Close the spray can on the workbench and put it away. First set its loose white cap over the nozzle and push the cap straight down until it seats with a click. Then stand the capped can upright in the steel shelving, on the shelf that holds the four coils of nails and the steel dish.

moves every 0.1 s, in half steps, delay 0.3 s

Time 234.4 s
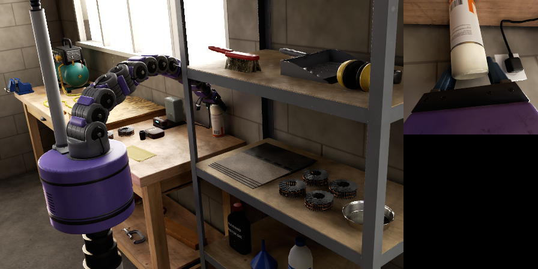C520 R511674820543575550424500565068e451593748

hold
hold
R500498496503500499500
R499510493507500495500
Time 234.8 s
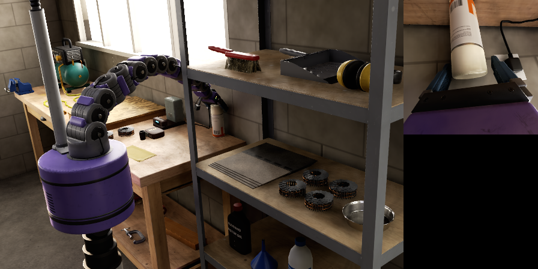C520 R511674819543575550424500565090e451593748

R496522489512500488500
R495524491515498487500
R495524493517498488500
R495528491515500487500
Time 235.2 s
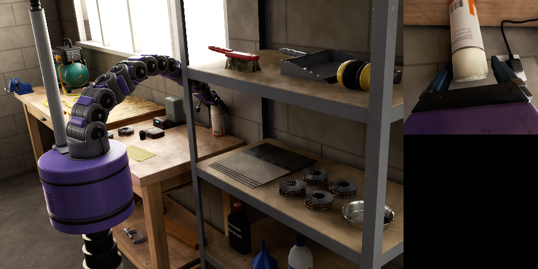C520 R511675819545572552424500565090e451594747

R496532494516500485500e492554498
R502536496520500481500
R504536500521500484500
R507528503518500486500
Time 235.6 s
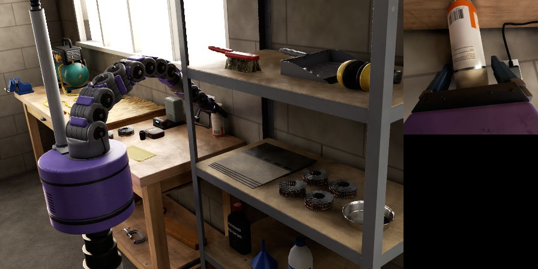C520 R509682818551561561423500564090e450599746

R505516503511500490500
hold
R501496498
R499496497500500500460
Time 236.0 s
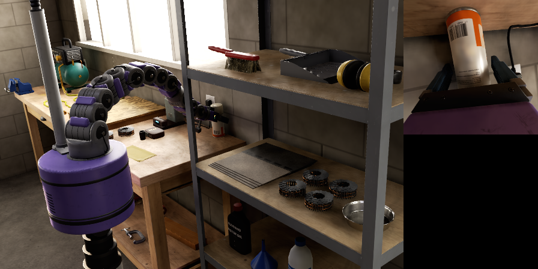C520 R511690818556548568423500564090e450612745

R499498497500500500460
R499496497500500500460
R499496497500500500460
R502496496500500500460
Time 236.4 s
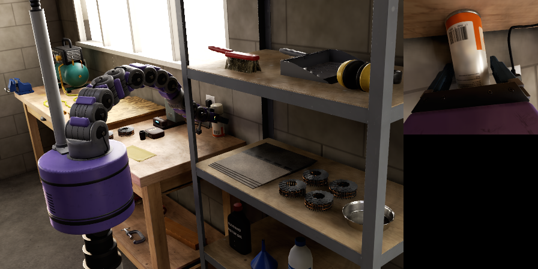C520 R511690819557546568423500564081e450614746

R502496496502500501490
R499496497502500501490
R499496497500500500490
hold
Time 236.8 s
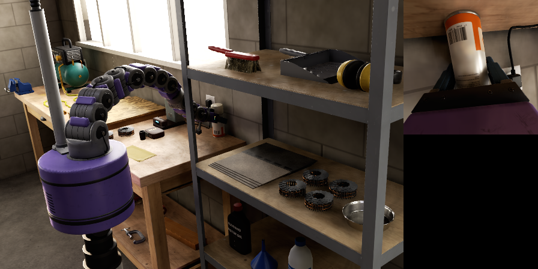C520 R511690819557546568423500564069e450614746

hold
hold
hold
R495466493
R490438484
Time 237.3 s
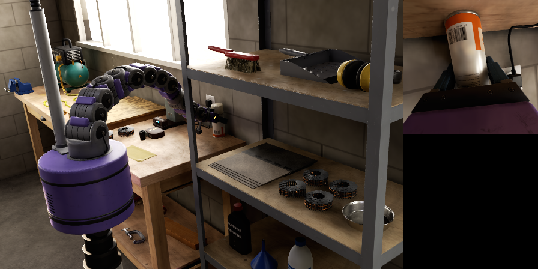C520 R511690819557546568423500564069e450614746

R475418468
R461426448
R448440433
R439458424
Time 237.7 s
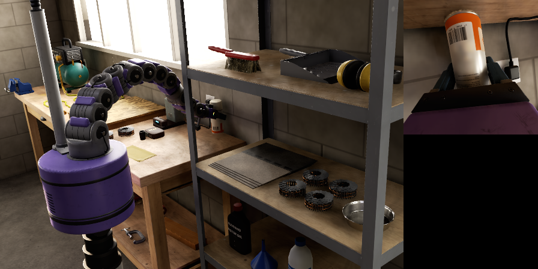C520 R509682817557546568423500564069e449608744

R433474419
R434476417
R435476418501500498500
R437480423
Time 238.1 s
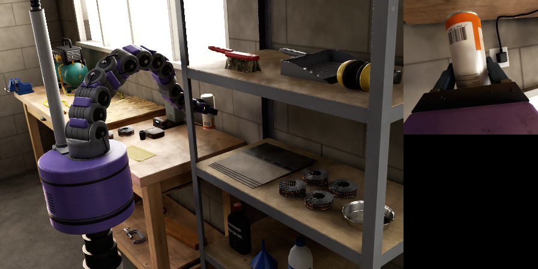C520 R497671802557546568423500564069e448592731

R447482439
R462486455
R483490476
R495494491
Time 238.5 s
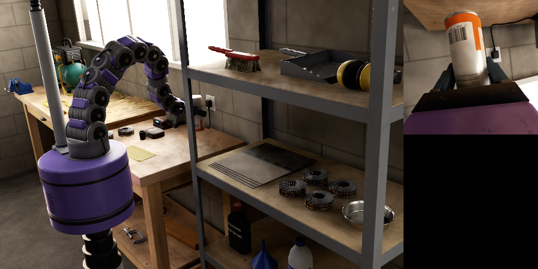C520 R483667785557546568423500564069e444583719

R501496498
hold
E498500
E482503
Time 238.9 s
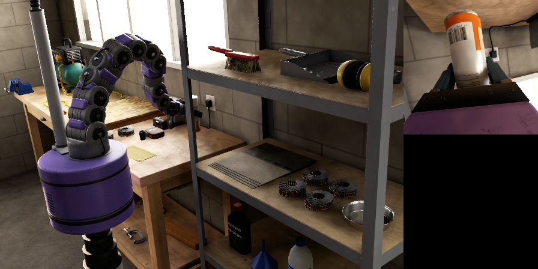C520 R479666781557546568423500564069e443581716

E453508
E418514
E392519
E381521
E389520
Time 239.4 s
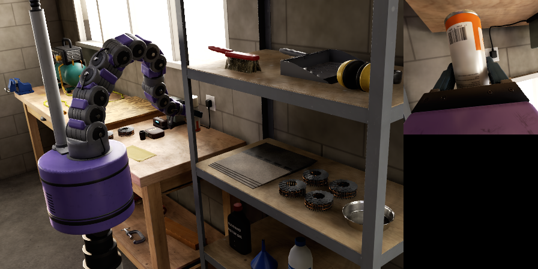C520 R479666781557546568423500564069e443581716

E414515
hold
hold
hold
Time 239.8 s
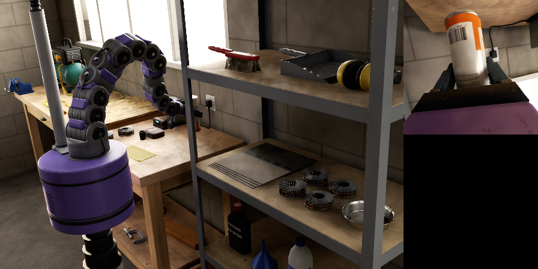C520 R479666781557546568423500564069e443581716

hold
hold
hold
hold
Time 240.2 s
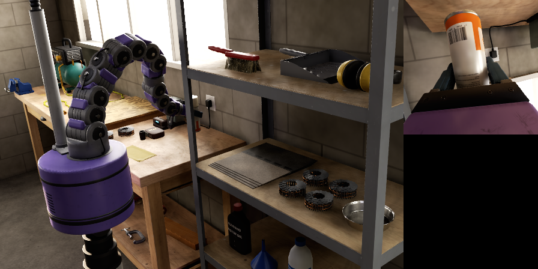C520 R479666781557546568423500564069e443581716

B499500499
B494498497
B486496492
B477494487
B468492482
B459490478
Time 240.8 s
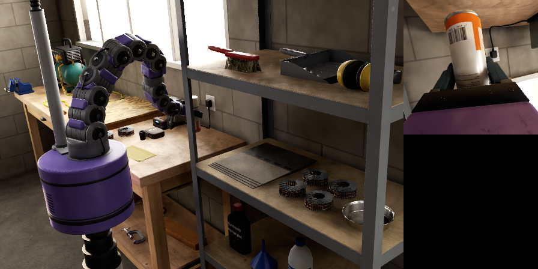C520 R479666779557546568423500564069e441581713

B452489474
B446487471
B441486468
B437486465
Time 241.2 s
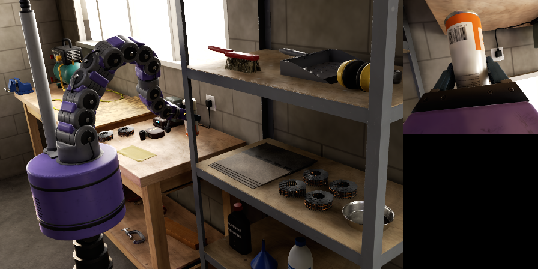C520 R476666761561546565427500569069e434581695

B434485463
B432485463
B432485463
B433485463
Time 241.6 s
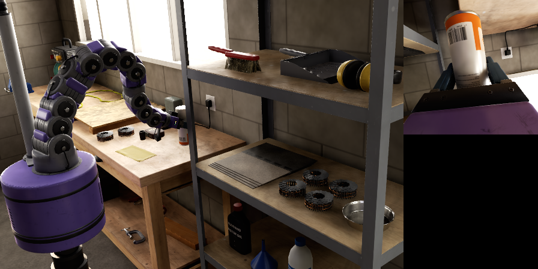C520 R470666734566546559433500575069e423581675

B435485464
B439485467
B444486469
B450488472
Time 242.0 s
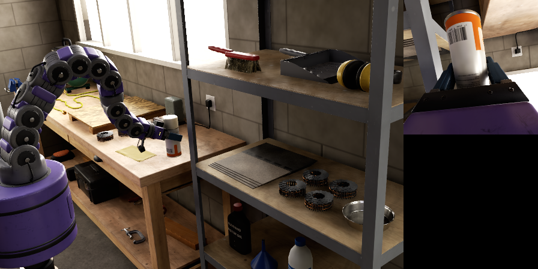C520 R456666697573546550443500582069e400581642

B456490476
B464491480
B472493485
B481495490
